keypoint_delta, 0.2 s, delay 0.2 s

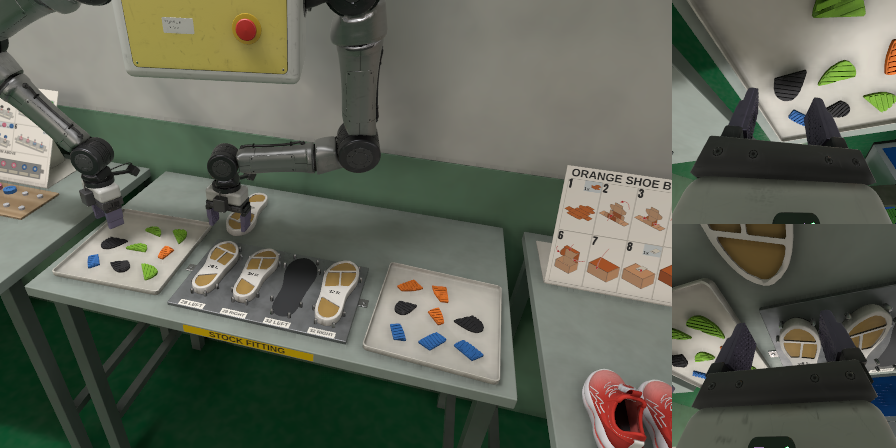R -248 692 1030, 0 100 0, 96 0 -27, 80. L -559 687 1022, 0 100 0, 76 0 -65, 58. Base. Camera 767, 3 55 83, 100 -5 0

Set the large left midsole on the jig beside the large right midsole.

R517501618500499501500499499 L500500500 B500500500
